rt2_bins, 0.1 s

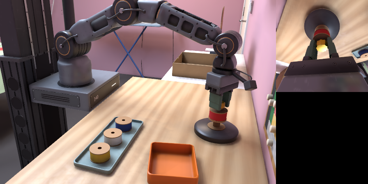R 659 -114 105, 0 0 -100, -55 -83 0, 32. Base. Camera 657 -873 426, -31 88 -37, 94 34 0

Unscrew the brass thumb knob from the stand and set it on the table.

0 128 128 128 128 128 128 138 128 128 128
